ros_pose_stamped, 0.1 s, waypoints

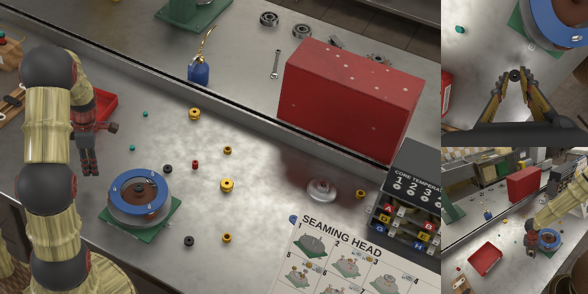R 367 354 81, -1 0 -100, -68 -73 1, 27. Base. Camera -287 -689 1467, 52 44 -73, 68 -73 5
pose: {position: {x: 0.3667, y: 0.3542, z: 0.0812}, orientation: {x: 0.930, y: -0.367, z: -0.003, w: 0.002}}
gripper: {position: 0.0269}
base: {forward: 0.0000, left: 0.0000, turn_left: 0.000}

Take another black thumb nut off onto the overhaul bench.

pose: {position: {x: 0.3664, y: 0.3528, z: 0.0339}, orientation: {x: 0.883, y: -0.469, z: 0.000, w: -0.001}}
gripper: {position: 0.0192}
base: {forward: 0.0006, left: -0.0002, turn_left: 0.000}
